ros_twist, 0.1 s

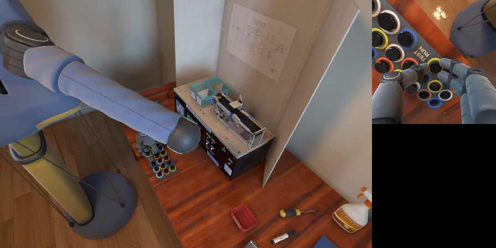R 386 -294 38, 0 0 -100, -58 81 0, 18, tips 0 -21 176, 15 21 178, -15 20 178. Base. Camera 91 -1060 1077, 43 56 -71, 80 -60 1

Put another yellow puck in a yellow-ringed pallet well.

twist: {linear: {x: 0.000, y: -0.003, z: 0.005}, angular: {x: 0.00, y: 0.00, z: 0.00}}
gripper: {position: 0.022}
thumb: {thumb_x: 0.000, thumb_y: -0.014, thumb_z: 0.000}
index: {index_x: 0.000, index_y: 0.014, index_z: 0.001}
middle: {middle_x: 0.000, middle_y: 0.014, middle_z: 0.000}
cmd_vel: {linear: {x: 0.000, y: 0.000}, angular: {z: 0.00}}
